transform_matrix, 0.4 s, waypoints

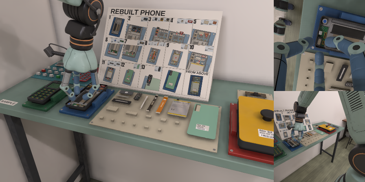R 419 67 68, -6 19 -98, 97 -22 -10, 24, tips 0 -20 147, 17 10 147, -17 10 146. Camera -39 -345 397, 79 38 -48, 42 -91 -2
matrix: 0.234 0.970 -0.061 0.419 0.957 -0.218 0.192 0.067 0.173 -0.103 -0.980 0.068; gripper: 0.024; thumb: 0.000 -0.020 0.147; index: 0.017 0.010 0.147; middle: -0.017 0.010 0.146

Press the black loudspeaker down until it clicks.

matrix: 0.153 0.981 -0.115 0.414 0.948 -0.113 0.298 0.077 0.279 -0.155 -0.948 0.070; index: 0.018 0.010 0.147; middle: -0.018 0.010 0.146
